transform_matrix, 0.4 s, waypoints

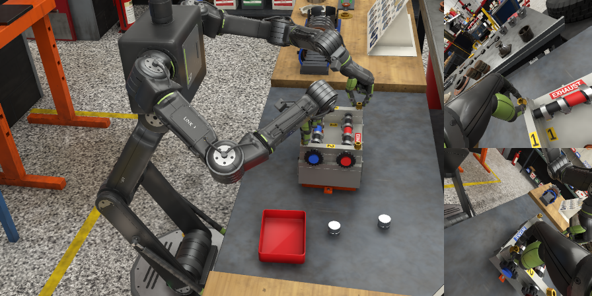R 450 -108 171, 0 0 -100, -30 95 0, 3, tips 16 34 123, 16 61 125, 7 44 63, -10 41 57, -22 41 52. L 598 110 173, 0 -1 -100, -99 -10 0, 5, tips 16 -33 124, 15 -61 126, 7 -44 65, -10 -41 58, -21 -40 52. Base. Camera 559 -1371 1026, -23 79 -57, 97 22 -7
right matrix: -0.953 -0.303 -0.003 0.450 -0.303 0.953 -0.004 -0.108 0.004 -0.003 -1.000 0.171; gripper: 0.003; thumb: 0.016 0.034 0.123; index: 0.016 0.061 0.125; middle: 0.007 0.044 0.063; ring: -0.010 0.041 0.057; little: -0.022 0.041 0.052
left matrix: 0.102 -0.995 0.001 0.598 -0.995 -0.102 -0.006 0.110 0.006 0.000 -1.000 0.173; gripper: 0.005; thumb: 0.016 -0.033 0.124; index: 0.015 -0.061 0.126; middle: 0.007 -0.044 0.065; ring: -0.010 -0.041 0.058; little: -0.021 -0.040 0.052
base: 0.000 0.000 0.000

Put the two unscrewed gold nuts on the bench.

right matrix: -0.872 -0.489 -0.002 0.450 -0.489 0.872 -0.005 -0.108 0.004 -0.003 -1.000 0.172; gripper: 0.008; thumb: 0.017 0.029 0.123; index: 0.015 0.064 0.125; middle: 0.007 0.044 0.064; little: -0.021 0.041 0.052
left matrix: 0.256 -0.967 0.004 0.597 -0.967 -0.256 0.002 0.109 -0.001 -0.004 -1.000 0.172; gripper: 0.009; thumb: 0.016 -0.029 0.124; index: 0.015 -0.065 0.126; middle: 0.007 -0.043 0.065; ring: -0.009 -0.041 0.057; little: -0.021 -0.039 0.053
base: 0.000 0.000 -0.001
